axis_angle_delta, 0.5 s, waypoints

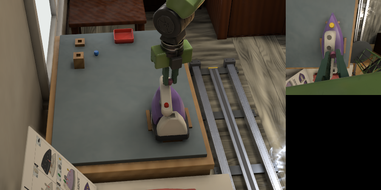R 623 -9 144, 3 -3 -100, -62 -79 0, 16. Base. Camera 70 962 1054, 42 -63 -65, -83 -55 0

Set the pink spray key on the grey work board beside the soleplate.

position: 0.1 0.0 -1.1; rotation: -0.55 -0.83 -0.01 2.1; gripper: 0.9
base: 0.0 0.0 0.0
